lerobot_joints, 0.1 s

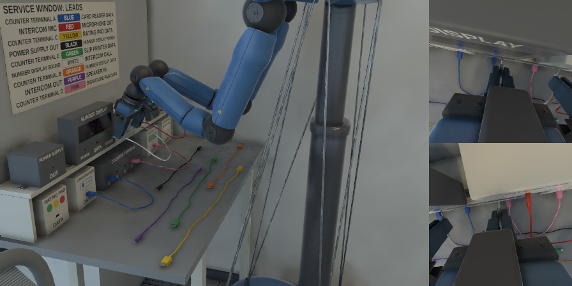R joints -23 17 103 -11 -97 22, 573 -49 203, 42 -2 -91, -5 -100 0, 10. L joints -17 15 105 -6 -96 13, 580 84 203, 43 -2 -90, -5 -100 0, 10. Torso joints 753. Base. Camera -77 1392 655, 22 -92 -32, -97 -24 1
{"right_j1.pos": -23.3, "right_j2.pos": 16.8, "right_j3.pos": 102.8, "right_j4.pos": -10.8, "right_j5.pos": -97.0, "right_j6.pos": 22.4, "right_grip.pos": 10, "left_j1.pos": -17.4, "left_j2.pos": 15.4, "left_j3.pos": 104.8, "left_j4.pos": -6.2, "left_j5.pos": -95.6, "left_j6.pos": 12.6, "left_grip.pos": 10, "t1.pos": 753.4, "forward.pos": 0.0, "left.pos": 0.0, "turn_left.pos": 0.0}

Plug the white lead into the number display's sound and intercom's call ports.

{"right_j1.pos": -22.9, "right_j2.pos": 17.5, "right_j3.pos": 101.7, "right_j4.pos": -10.7, "right_j5.pos": -96.5, "right_j6.pos": 22.2, "right_grip.pos": 0, "left_j1.pos": -17.3, "left_j2.pos": 16.2, "left_j3.pos": 103.8, "left_j4.pos": -6.1, "left_j5.pos": -95.4, "left_j6.pos": 12.5, "left_grip.pos": 0, "t1.pos": 753.4, "forward.pos": -0.1, "left.pos": 0.0, "turn_left.pos": 0.0}
